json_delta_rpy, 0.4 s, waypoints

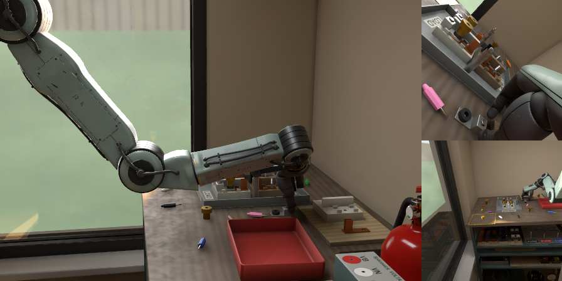R 715 60 34, 24 15 -96, 18 96 20, 10, tips 20 37 148, 21 78 150, 8 54 76, -13 51 67. Base. Camera 219 -1144 500, 22 95 -22, 97 -23 0

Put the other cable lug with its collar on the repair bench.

{"arm": {"position": {"x": 1.6, "y": 7.6, "z": 26.1}, "grip": 0.10, "thumb": {"thumb_x": -0.1, "thumb_y": -2.4, "thumb_z": 0.0}, "index": {"index_x": -0.1, "index_y": 0.0, "index_z": 0.0}, "middle": {"middle_x": 0.0, "middle_y": -1.2, "middle_z": 7.5}, "ring": {"ring_x": 0.0, "ring_y": -1.3, "ring_z": 7.4}}, "base": {"forward": -0.1, "left": 0.0, "turn_left": 0.0}}
